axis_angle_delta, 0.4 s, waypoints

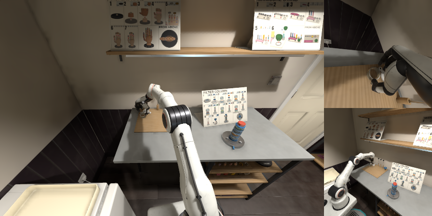R 828 186 952, 1 0 -100, 71 70 1, 39, tips 21 25 168, 21 109 170, 9 62 105, -14 57 94, -31 55 84. Base. Camera 30 142 1553, 81 -14 -57, -17 -99 0

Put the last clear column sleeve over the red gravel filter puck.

position: -0.1 0.0 -3.1; gripper: 3.9; thumb: -0.1 0.1 0.0; index: 0.0 0.0 0.0; middle: 0.0 0.0 0.0; ring: 0.0 0.0 0.0; little: 0.0 0.0 0.0
base: 0.0 0.0 0.0
